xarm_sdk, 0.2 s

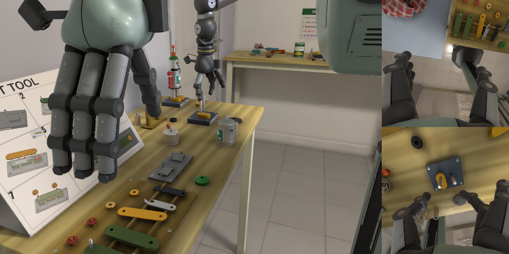R 460 -324 963, 0 -3 -100, -28 -96 3, 58, tips 0 -39 145, 23 97 133, 0 37 147, -23 97 133. L 356 432 1147, 0 0 -100, 0 -100 0, 126, tips 0 76 145, 23 -74 147, 0 -74 147, -23 -74 147. Base. Camera 201 685 1269, 28 -88 -39, -96 -30 -1
right.set_servo_cartesian([460.5, -323.6, 963.2, 178.1, -0.8, -16.0])
right.set_gripper_position(393)
right.move_thumb(0.0, -39.4, 145.0)
right.move_index(23.0, 97.4, 133.5)
right.move_middle(0.0, 36.5, 146.9)
right.move_ring(-23.0, 97.4, 133.5)
left.set_servo_cartesian([356.2, 431.6, 1147.1, 179.9, 0.1, 0.0])
left.set_gripper_position(850)
left.move_thumb(0.0, 75.7, 144.9)
left.move_index(23.0, -74.0, 146.6)
left.move_middle(0.0, -74.0, 146.6)
left.move_ring(-23.0, -74.0, 146.6)
base.move(0.0, 0.0, 0.0)

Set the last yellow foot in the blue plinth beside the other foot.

right.set_servo_cartesian([470.6, -344.9, 979.7, 177.9, -0.5, -29.4])
right.set_gripper_position(515)
right.move_thumb(0.0, -48.0, 145.0)
right.move_index(23.0, 102.4, 129.9)
right.move_middle(0.0, 45.9, 146.9)
right.move_ring(-23.0, 102.4, 129.9)
left.set_servo_cartesian([356.3, 431.5, 1147.1, 179.9, 0.2, 0.0])
base.move(0.0, 0.1, 0.0)
